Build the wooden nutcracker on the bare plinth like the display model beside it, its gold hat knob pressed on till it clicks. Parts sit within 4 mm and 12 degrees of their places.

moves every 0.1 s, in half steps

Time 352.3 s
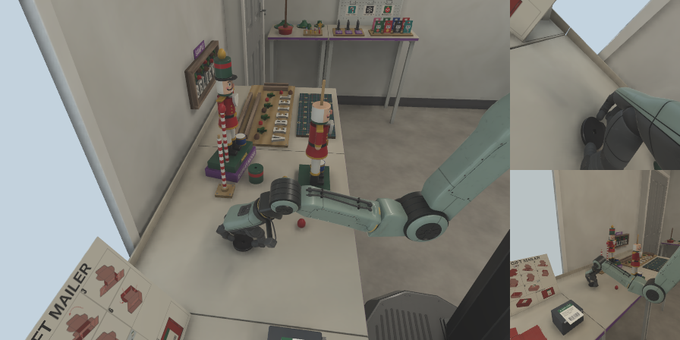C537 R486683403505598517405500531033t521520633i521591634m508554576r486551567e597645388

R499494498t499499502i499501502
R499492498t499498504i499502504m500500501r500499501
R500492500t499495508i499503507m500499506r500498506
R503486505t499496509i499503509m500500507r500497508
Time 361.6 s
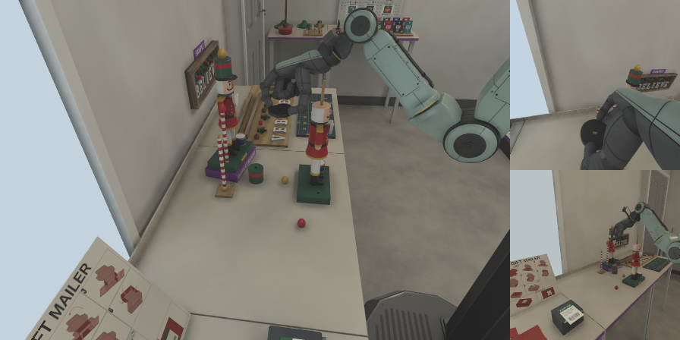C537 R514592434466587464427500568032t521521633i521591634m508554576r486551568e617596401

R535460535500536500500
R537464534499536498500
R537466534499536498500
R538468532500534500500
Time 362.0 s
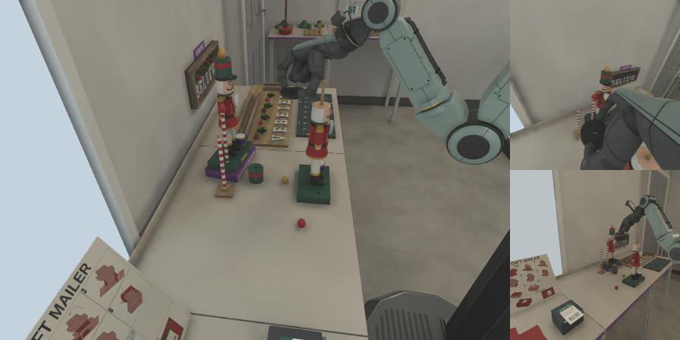C537 R522584442457586474448500586032t521521633i521591634m508554576r486551568e618596400

R538472532500534500500
R539478533502536499500
R542482534502536499500
R544484535499536498500
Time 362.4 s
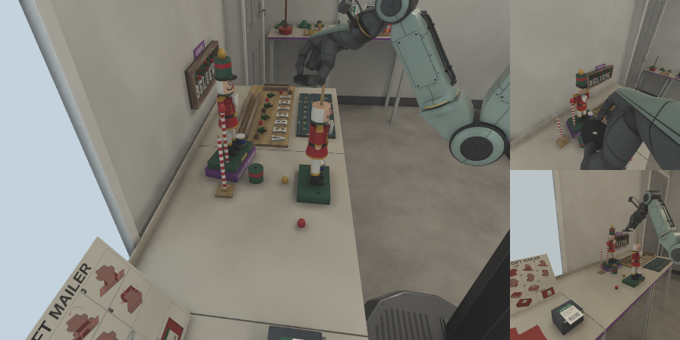C537 R532579450451586487473500596032t521521633i521591634m508554576r486551568e620596399

R545488537499536498500
R549494539501536497500
R552500540501536497500
R553504542502536499500
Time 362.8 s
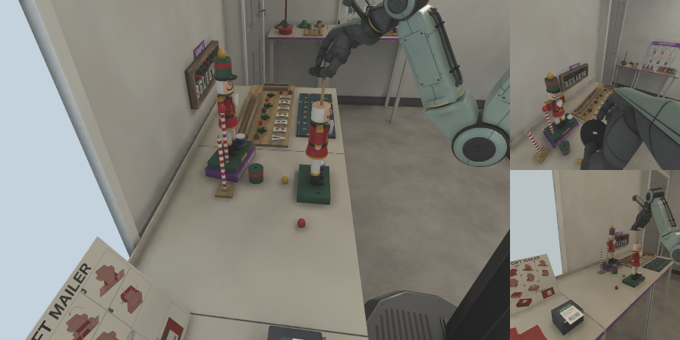C537 R543578459449586500501500600032t521521633i521591634m508554576r486551568e621597399

R555512543501536497500
R555520543501536497500
R544522535501532497500
R532520526501528497500
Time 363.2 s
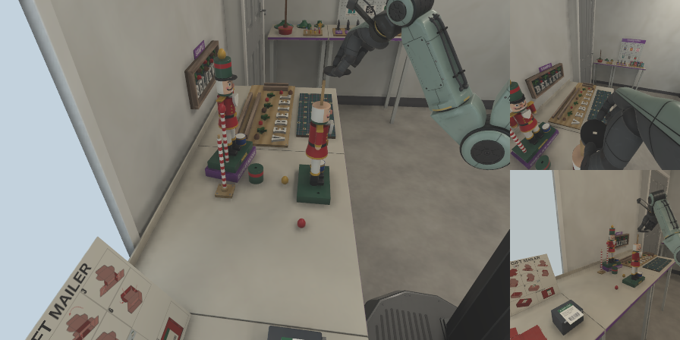C537 R554582468451586513526500597032t521521633i521591634m508554576r486551568e625597397

R519516514499520498500
R507510505499514498500
hold
hold
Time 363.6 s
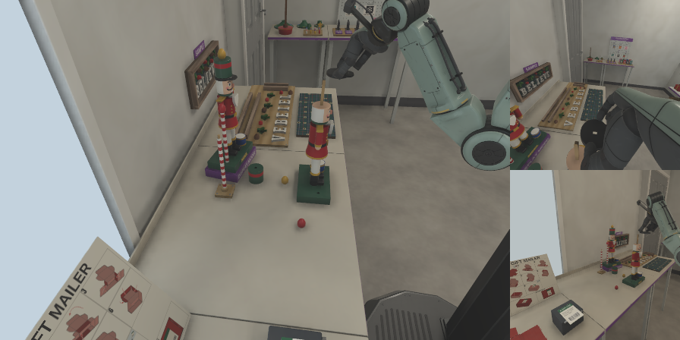C537 R556583469453587517534500594032t521521633i521591634m508554576r486551568e625598396

hold
hold
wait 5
R490500499
R481500494499502498500
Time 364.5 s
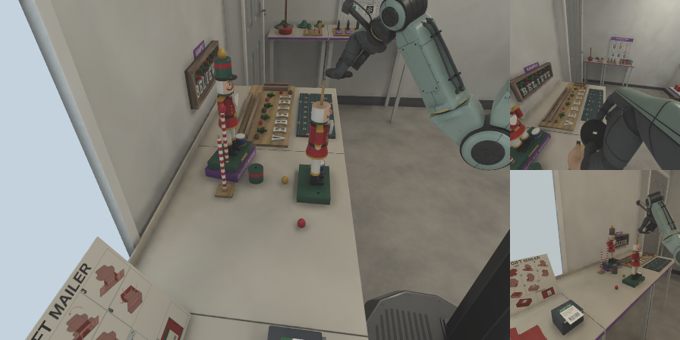C537 R554583469454587517534500594032t521521633i521591634m508554576r486551568e625597396

R470500491498504496500
R464500488498504496500
R466500489498502496500
R477500492499502498500
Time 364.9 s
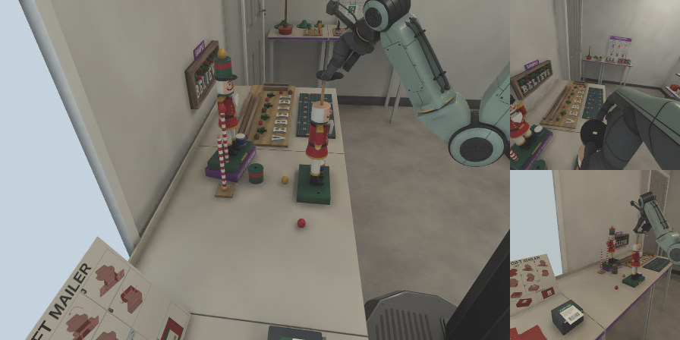C537 R547584467456588517537500593032t521521633i521591634m508554576r486551568e618596398

R488504495
R495510498500500500500
R498512501
R500512500
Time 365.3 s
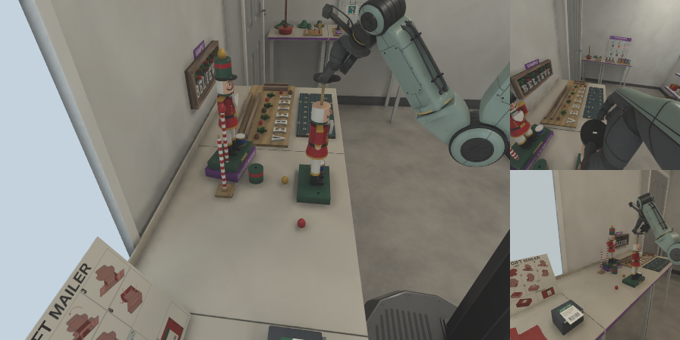C537 R546586467457588517537500593032t521521633i521591634m508554576r486551568e618596398

R500510500
R500508500
hold
R500502500
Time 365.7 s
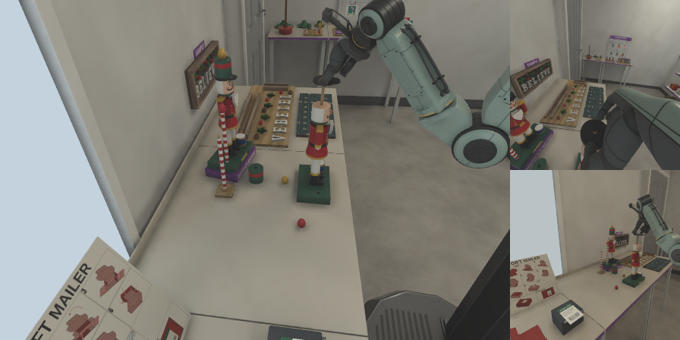C537 R546587467456588517537500593032t521521633i521591634m508554576r486551568e620597397

hold
hold
hold
R500508500
R500520500
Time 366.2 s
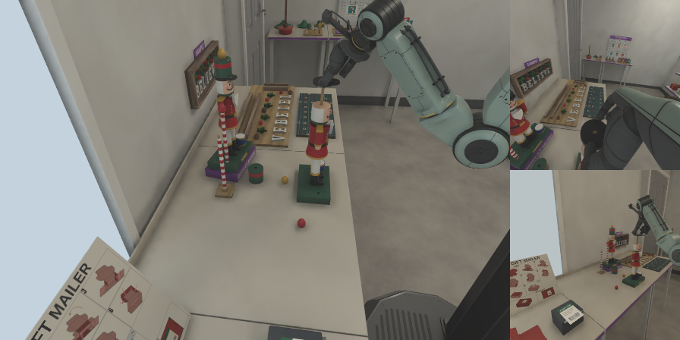C537 R546589467456588517537500593032t521521633i521591634m508554576r486551568e620597397

R502532499
R502542499
R500546500
R500548500
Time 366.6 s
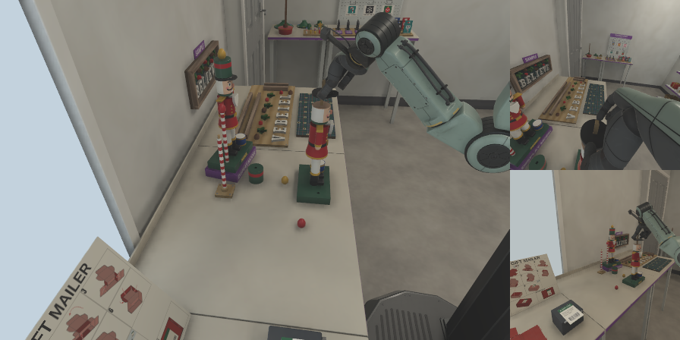C537 R546598467457588517537500593032t521521633i521591634m508554576r486551568e625598394

R500540500
R500532500
R500522500
R500514500
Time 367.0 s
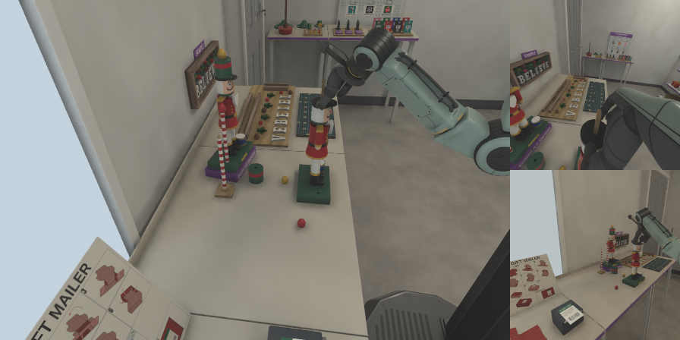C537 R546604467457588517537500593032t521521633i521591634m508554576r486551568e629598392

R500506500
hold
Rt499510497i501491498
hold
Rt500508498i501493499
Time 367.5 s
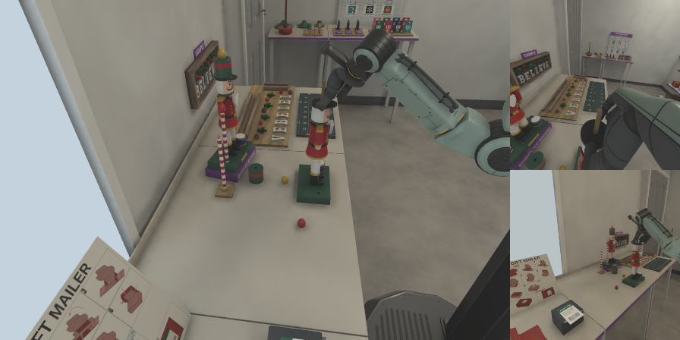C537 R546605467456588517537500593032t520521633i521591634m508554576r486551568e630598392

R502498499t500502500i500497500
R502496499t501499501i500500501
R502494499t500499502i500501501
R502492499t499498503i500502502
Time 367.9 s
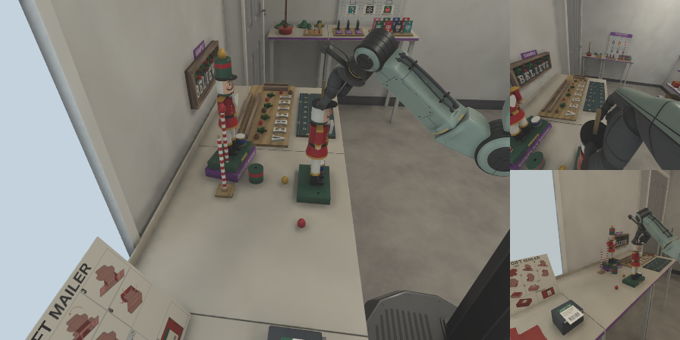C537 R547604467456588517537500593033t521521634i521591635m508554576r486551568e630598392

R504494498t499496506i499504506m500499505r500498504
R504494500t499495507i499504507m500498509r500497507
R510492497i499504505m500498509r500497508
R515486494m500500507r500499507
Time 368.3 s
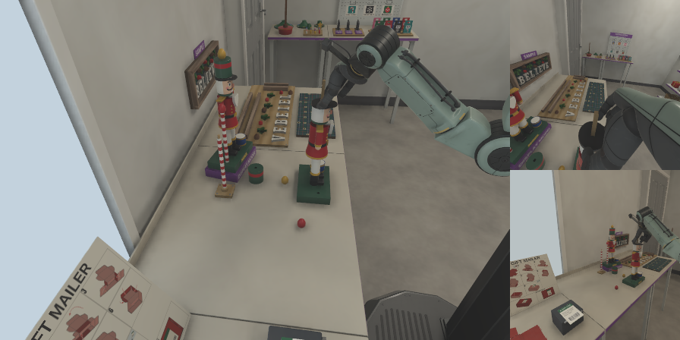C537 R548602466456588517537500593040t519515641i520597642m508552584r487548574e630598392

R525480491m500500505
R530476488r500501503
R526480490m500500502
R519486492r500500501
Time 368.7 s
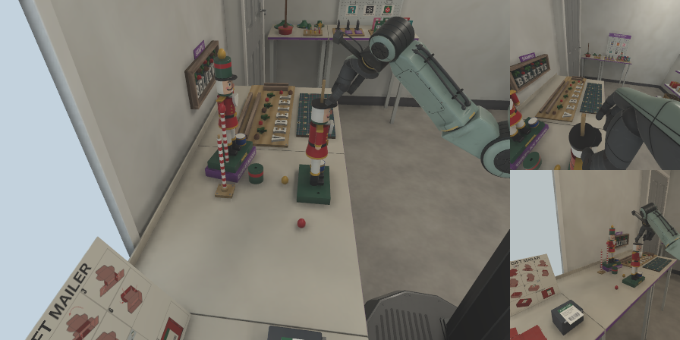C537 R553598464456588517537500593040t519515642i520598643m508552589r487549579e633599390

hold
R500498500
hold
R500500500
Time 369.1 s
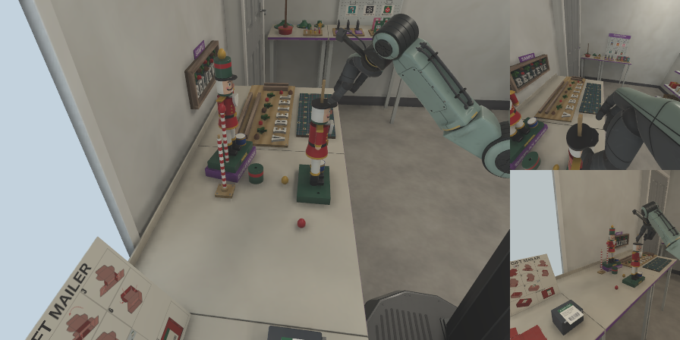C537 R554597463456588517537500593041t519515642i520598643m508552590r487548580e633599390

hold
Rt500497502i501504503m500500505
Rt503490505i503513507m499503524
Rt497480506i507521506m498527548
Rt500478503i506521502m500564550
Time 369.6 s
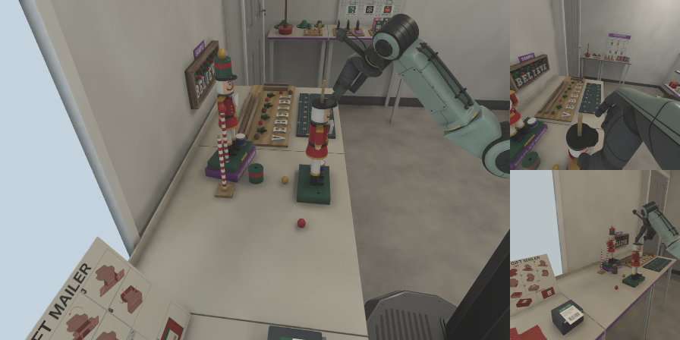C537 R554597463456588517537500593063t520503647i523613650m507558619r487548580e633599390

Rt499485500i507511500m501560531
Rt501492499i505504499m502540509
Rm501518501
Rm501509500
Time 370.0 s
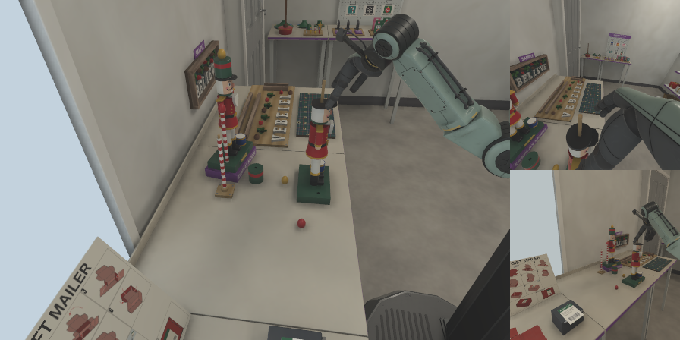C537 R554597463456588517537500593115t519487647i530624649m508622651r487548580e633599390

hold
Rm500501499
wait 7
R500498500t500502501i500499501m500499500
R498484501t500509501i500493501m500496500
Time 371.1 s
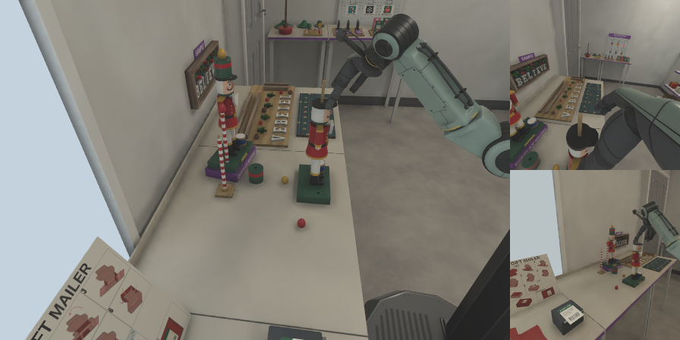C537 R554597463456588517537500593115t519487647i531625649m508625650r487548580e633599390

R493468504499500498500t500512501i500489501m500492500
R478454510499498498500t500512500i500488500m500490500
R459444518501496497500t500511500i500490500m500490500
R436454528500496496500t500510500i500490500m500490500
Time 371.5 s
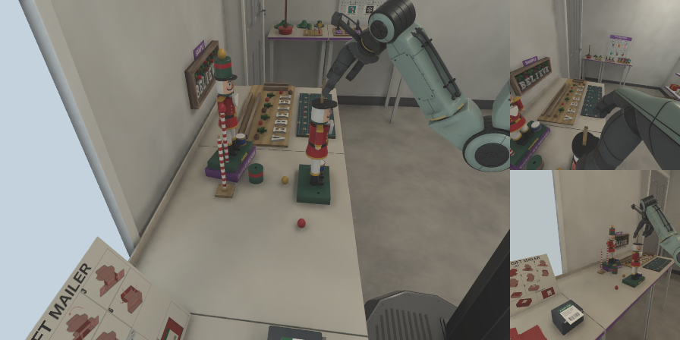C537 R550587466457589517536500593090t520503649i531610650m508614650r487548580e622597396

R419472535498496496500i500495500m500489500
R408500537498498496500t500505500i500496500m500495500
R406524533498498496500i500497500m500495500
R414550526500498496500t500502500i500499500m500499500
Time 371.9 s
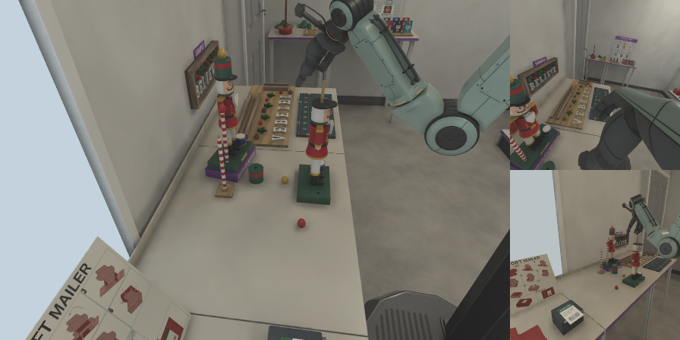C537 R531587473460591514534500594074t520510649i531603650m508605650r487548580e605592405

R425568521t500507500i500497500m500496500r500500498
R436584512499500498500t499500500i500499500m500498500r500501500
R447594506499500498500t500498500i500499500r500500501
R458600502t500497500r500500501
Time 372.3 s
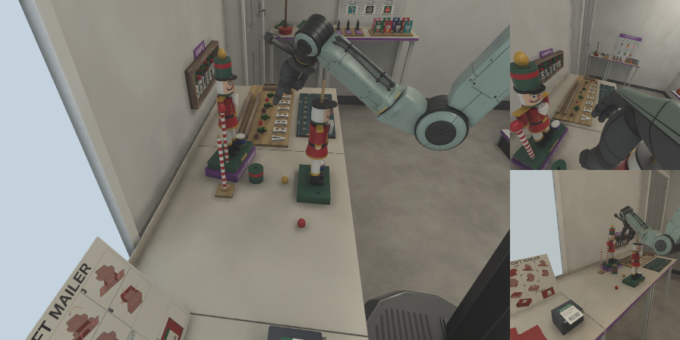C537 R516604477463592513534500594070t519512649i531601650m508602650r487549580e601590406

R466602500500498500500
R472606499
R477608496501498502500
R484610495502498504500
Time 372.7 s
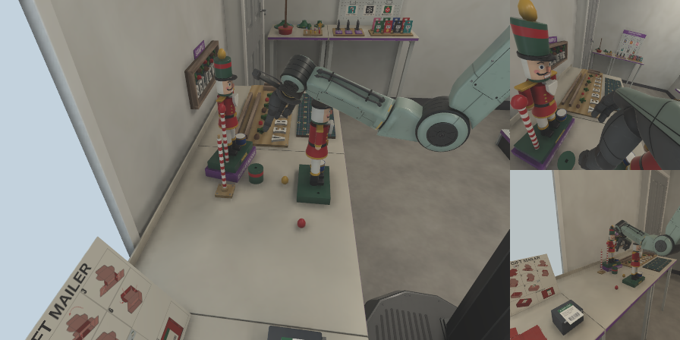C537 R509626477463592513532500595071t519511649i531601650m508602650r487549580e601590405

R486610496500498504500
R488612495501496506500
R491610496502494508500
R492600498503494510500
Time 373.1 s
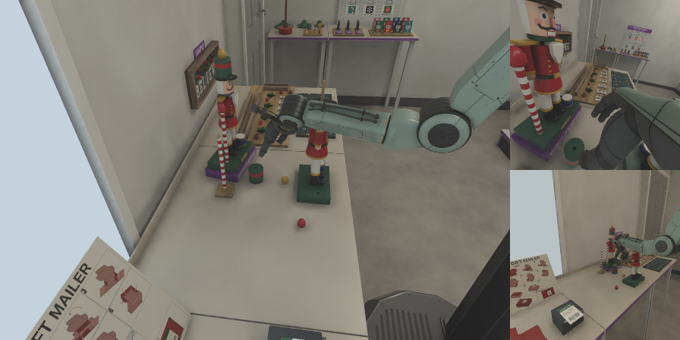C537 R505650477460591513529500596071t519511649i531601650m508602650r487549580e601590404

R491586500504494511500
R494564501503494510500
R496542500500496509500
R497522499
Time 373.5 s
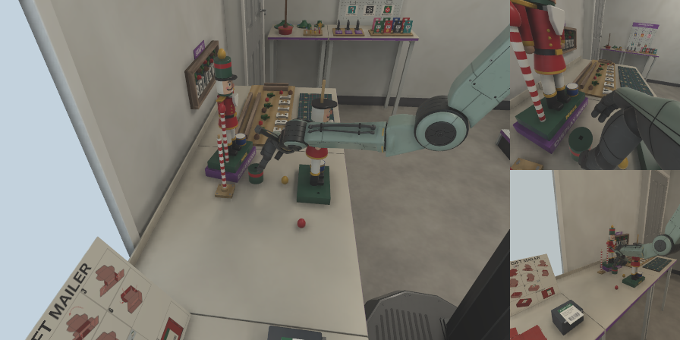C537 R503664477453587512526500597071t519511649i531601650m508602650r487549580e600590405

R500508500501498502500
hold
R502500499
hold
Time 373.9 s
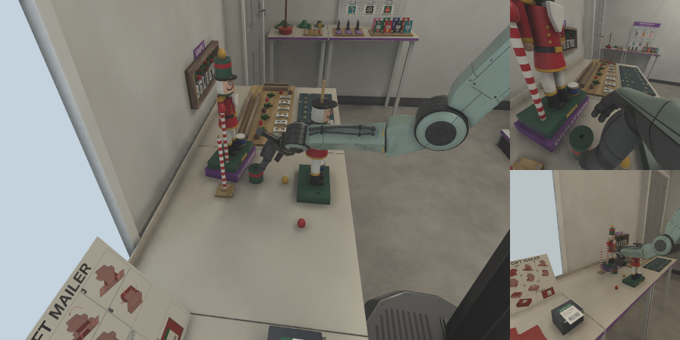C537 R503665477452587512525500597071t519511649i531601650m508602650r487549580e600590405

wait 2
R496504497
R494506497500502500500
R492506498501502502500
R491508500
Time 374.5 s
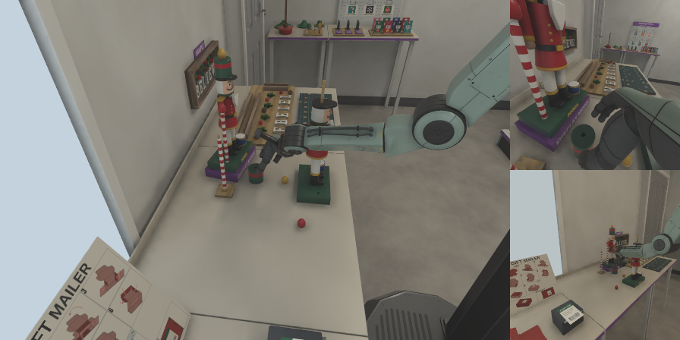C537 R502666477452587513526500597071t519511649i531601650m508602650r487549580e599589405

R494510501
R494508501
R496510500
R494508501
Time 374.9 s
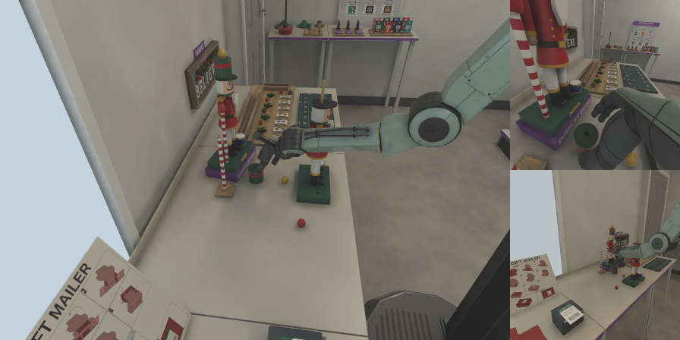C537 R500668477452586513526500597071t519511649i531601650m508602650r487549580e596588406

R494510501
R496510500
R496510500
R494508501498502501500
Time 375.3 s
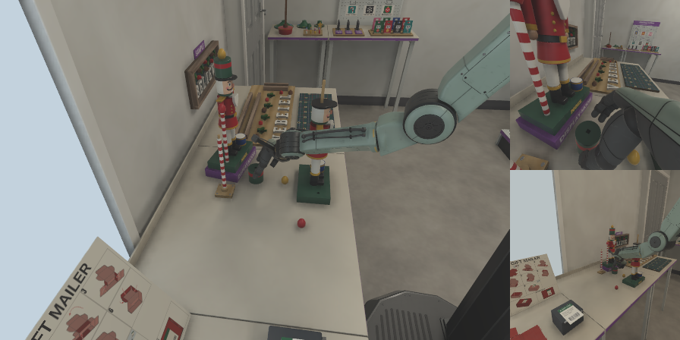C537 R499670477452587513526500597071t519511649i531601650m508602650r487549580e594586407

R495508503
R496510502
R496510500
R494508501
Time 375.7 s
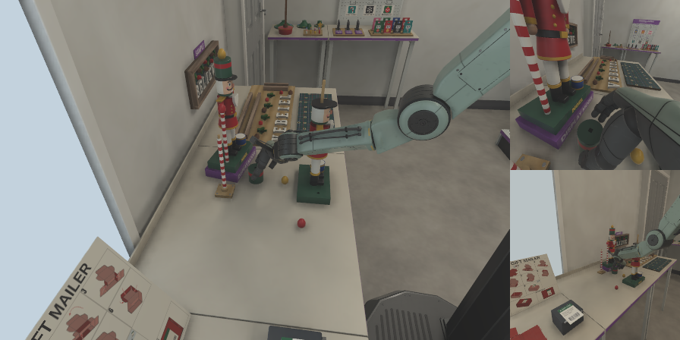C537 R498672478451586513527500596071t519511649i531601650m508602650r487549580e590585409

R494508501
R496506502
hold
hold
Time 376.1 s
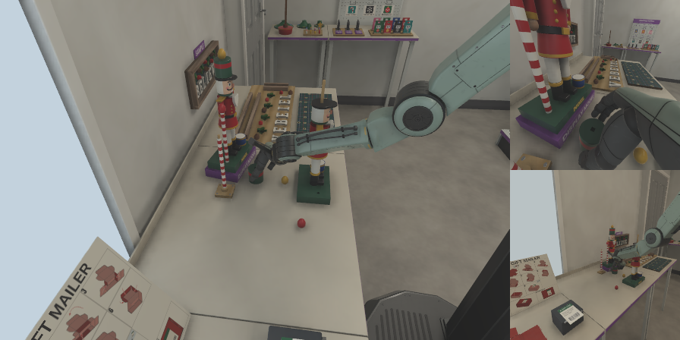C537 R497674478451586513527500596071t519511649i531601650m508602650r487549580e588583410

hold
Rt500504500i500497500m500496500
Rt500505500i500495500m500495500
Rt500505500m500495500
Rt500504500i500495500m500495500
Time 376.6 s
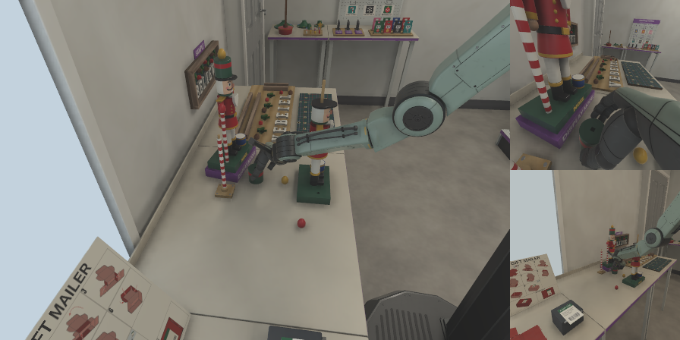C537 R497674478451586513527500596061t519516649i530597650m508596650r487549580e588583410

Rt500504500i500495500m500495500
Rt500504500i500495500m500495500
Rt500504500i500495500m500495500
Rt500504500i500495500m500495500
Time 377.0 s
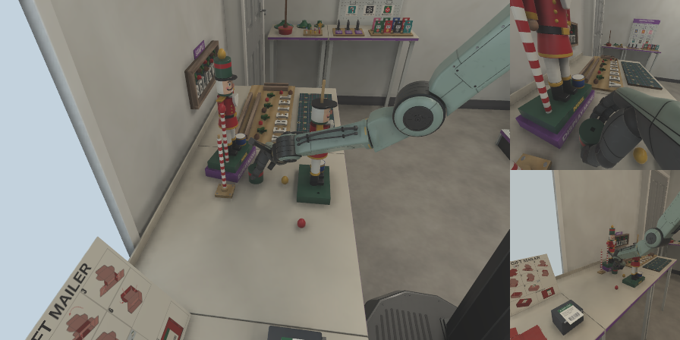C537 R497674478451586513527500596051t520520649i531591650m508590650r487549580e588583410

Rt500499500i500495500m500499500
Rt500504500i500498500m500499500r500500499
Rt501511499i500496499m500497499r500500497
Rt501518497i499494498m500493498r500500496
R500494500i499493498
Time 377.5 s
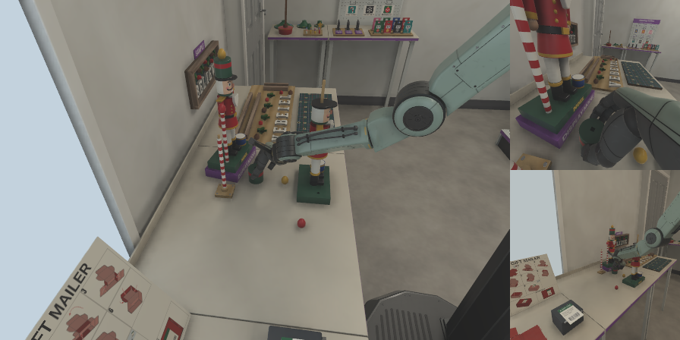C537 R497674478452586513527500596048t520522649i531590650m508589650r487549576e588583410

R500484500t501517497i499490499m500491498r500500497
R500476500r500500497
R500472500r500500497
R502466504501498497500r500501497
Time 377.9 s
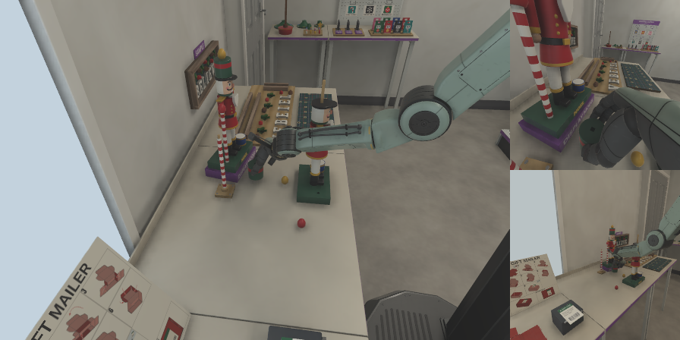C537 R497668478452587513526500596048t519522649i531589650m508589650r487549573e591585408

R506458506499498494500
R511446512498498492500r500501497
R518434515498498492500
R522418520499498494500r500501497
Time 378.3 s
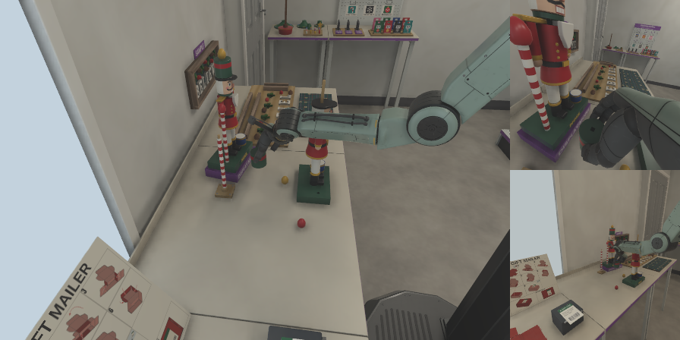C537 R500655481457589511525500597048t519522649i531589650m508589650r487550569e596588407

R528408521500498496500
R529400523499498498500
R531400524499496498500
R533398523501496497500
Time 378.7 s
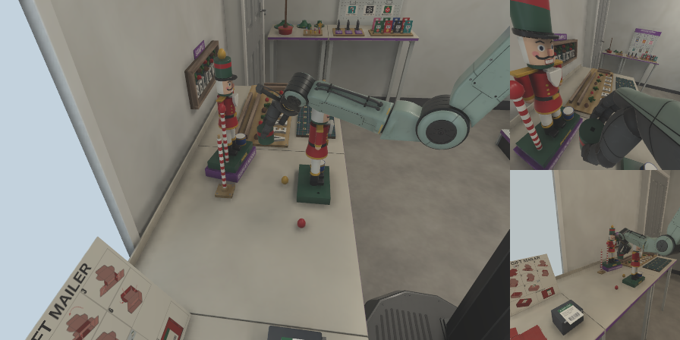C537 R507633485458590510522500597048t519522649i531589650m508589650r487551568e603590407

R537398521499496498500
R537400518500496500500
R539400517501496502500
R542400514501496502500
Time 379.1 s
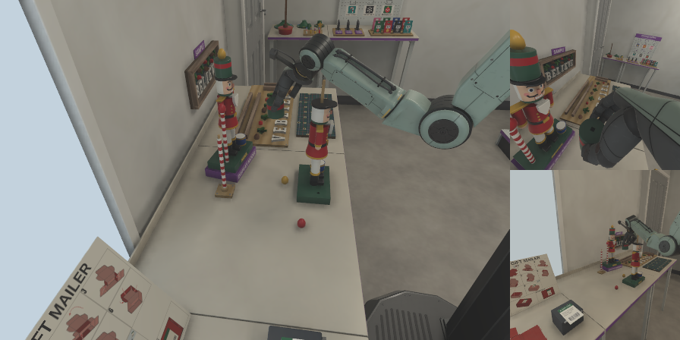C537 R516611489457590508519500598048t519522649i531589650m508589650r487551568e606591409

R546402509501494502500
R551404506500494504500
R556406501500494504500
R561412491501492506500
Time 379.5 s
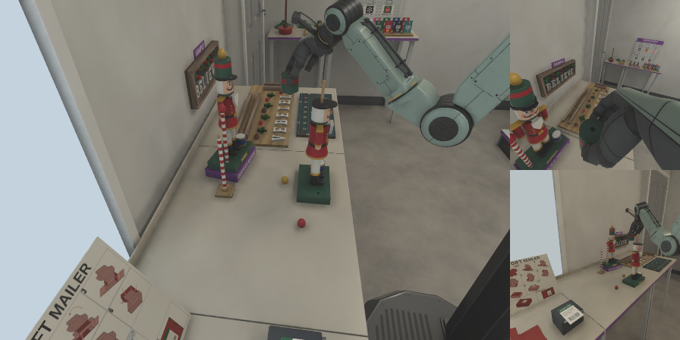C537 R527590489454588507514500599048t519522649i531589650m508589650r487551568e608591411

R568418483501492506500
R575430475500490504500
R581440465500490504500
R579458457499490503500
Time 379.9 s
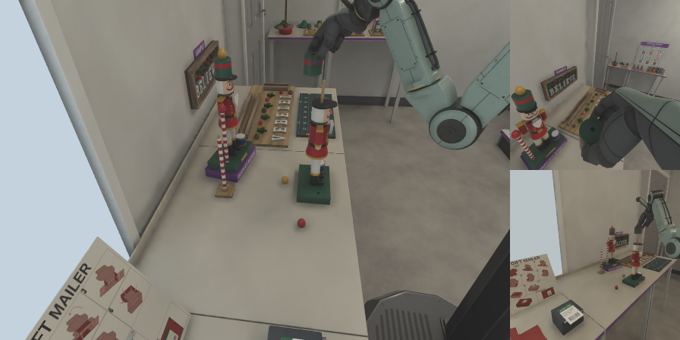C537 R544575482450586504507499600048t519522649i531589650m508589650r487551568e614593410

R573476455498490501500
R557490462498490501500
R536500474499490498500
R518502488
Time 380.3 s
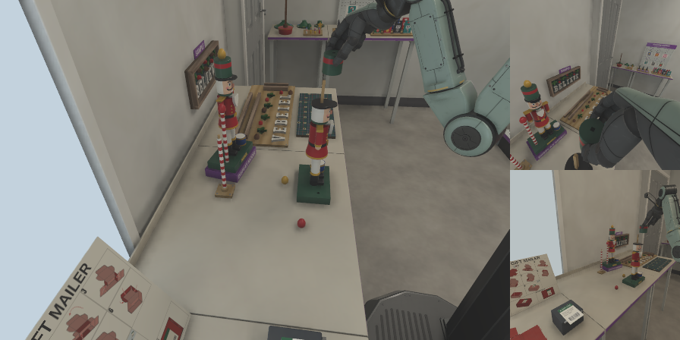C537 R555573474450586500499499600048t519522649i531589650m508589650r487551568e621596406

R507502496
R500500500
hold
hold
hold
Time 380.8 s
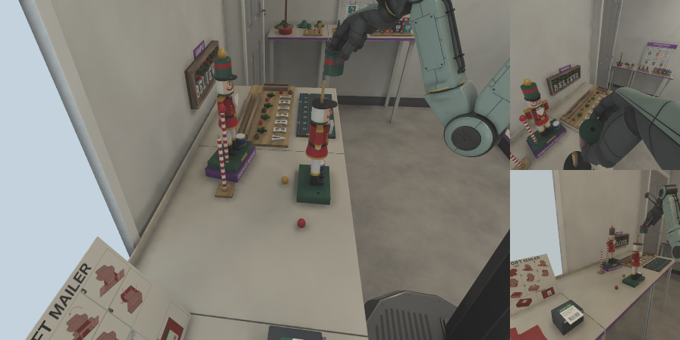C537 R555573474450587500499500600048t519522649i531589650m508589650r487551568e622596406

hold
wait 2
R494500494
R485500485t503517497i499490498r500501500
R479500478501500502500
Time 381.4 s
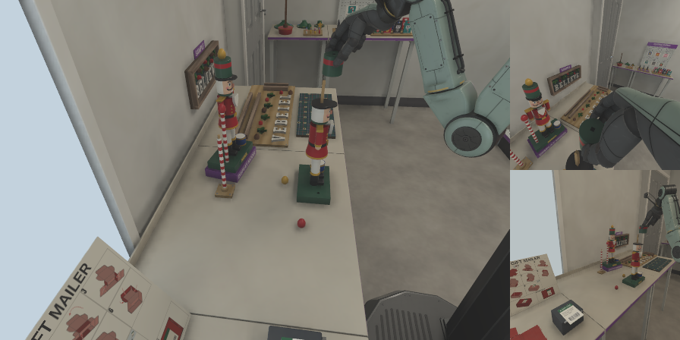C537 R554574472450587500499500600048t520522649i531589650m508589650r487551568e621596405

R474498473
R478498476
R482500480501500502500
R489504488
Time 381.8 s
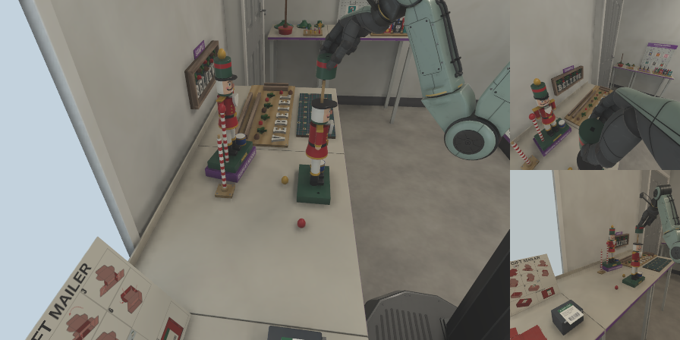C537 R549574467449586501499499600048t521522649i531589650m508588650r487552568e620596403

R494508494
R499510498
R500510500
R500510500
